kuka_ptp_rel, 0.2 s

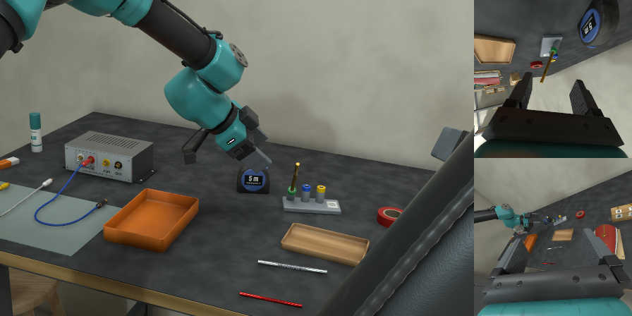R joints 21 11 121 101 47 56, 541 -290 1104, 82 55 -18, 46 -81 -37, 94. L joints -7 49 79 31 18 -93, 804 116 938, 57 -49 -67, 80 50 32, 66. Camera -166 -311 1343, 83 41 -37, 46 -89 7

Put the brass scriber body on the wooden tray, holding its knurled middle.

L: PTP_REL {A1 -0.69, A2 1.96, A3 -1.61, A4 -5.22, A5 0.44, A6 -6.18}
